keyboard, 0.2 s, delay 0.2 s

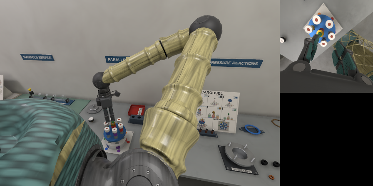R -198 515 572, 0 100 0, 32 0 -95, 49. Base. Camera 789, -2 54 84, 100 4 0

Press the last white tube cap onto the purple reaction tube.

> a7 r13 s16 z49
